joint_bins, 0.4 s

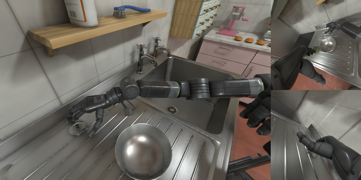R joints 89 14 -38 30 49 -37 -8, 856 -234 927, 46 8 -88, 87 15 47, 42, tips 103 49 75, 21 106 124, 4 106 125, -13 107 122, -29 103 103. L joints 131 9 -63 87 82 -115 75, 437 -22 1184, 0 0 -100, -100 0 0, 96, tips 15 12 123, 21 -106 124, 4 -106 125, -13 -107 122, -28 -104 102. Torso joints 179. Camera 709 82 1347, -11 -76 -65, -99 13 2

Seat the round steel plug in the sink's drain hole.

130 118 133 100 138 145 105 112 128 128 128 128 128 128 128 128 128 128 128 128 128 128 128 128 128 128 128 128 128 128 255 128 128 128 128 128 128 128 128 128 128 128 128 128 128 128 128
